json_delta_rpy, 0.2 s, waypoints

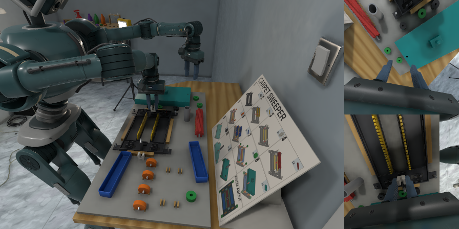R 372 98 73, 1 -1 -100, -100 0 -1, 21. L 532 262 162, 0 0 -100, -71 71 0, 49. Base. Camera 553 -662 543, -10 83 -55, 99 12 0

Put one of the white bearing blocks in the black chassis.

{"right": {"position": {"x": -0.3, "y": 0.1, "z": -9.6}, "rotation": {"roll": 0.2, "pitch": 0.0, "yaw": 0.0}, "grip": 0.00}, "left": {"position": {"x": 0.1, "y": -0.2, "z": 0.0}}}
